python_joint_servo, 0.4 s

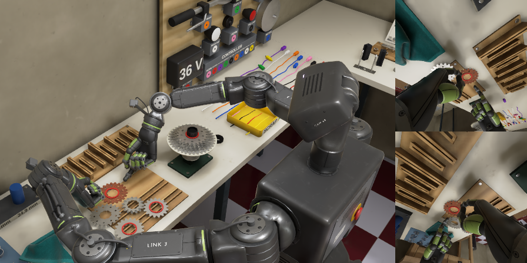R joints 88 13 -102 58 135 -57 122, 569 91 89, -3 98 -20, -14 -20 -97, 0, tips 33 78 95, 28 109 121, 5 41 64, -10 37 59, -22 37 54. L joints 75 42 -76 62 120 -81 107, 567 172 90, -2 -98 -20, 11 -20 97, 0, tips 33 -78 94, 29 -110 121, 5 -40 64, -10 -38 59, -22 -38 55. Torso joints 372. Base. Camera -211 768 1067, 47 -62 -63, -77 -64 5
right.servo_j([1.529, 0.221, -1.781, 1.012, 2.351, -0.998, 2.131])
right.gripper.move(0.000)
right.move_thumb(0.033, 0.078, 0.095)
right.move_index(0.028, 0.109, 0.121)
right.move_middle(0.005, 0.041, 0.064)
right.move_ring(-0.010, 0.037, 0.059)
right.move_little(-0.022, 0.037, 0.054)
left.servo_j([1.310, 0.735, -1.331, 1.087, 2.090, -1.407, 1.872])
left.gripper.move(0.000)
left.move_thumb(0.033, -0.078, 0.094)
left.move_index(0.029, -0.110, 0.121)
left.move_middle(0.005, -0.040, 0.064)
left.move_ring(-0.010, -0.038, 0.059)
left.move_little(-0.022, -0.038, 0.055)
torso.move(0.372)
base.move(0.000, 0.000, 0.000)

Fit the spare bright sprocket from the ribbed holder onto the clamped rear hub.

right.servo_j([1.564, 0.159, -1.757, 1.042, 2.332, -1.016, 2.176])
right.move_thumb(0.033, 0.078, 0.094)
right.move_middle(0.005, 0.040, 0.064)
right.move_ring(-0.010, 0.037, 0.060)
right.move_little(-0.022, 0.038, 0.054)
left.servo_j([1.300, 0.926, -1.296, 1.292, 2.104, -1.387, 1.966])
left.move_thumb(0.033, -0.078, 0.095)
left.move_index(0.029, -0.109, 0.122)
left.move_middle(0.005, -0.041, 0.064)
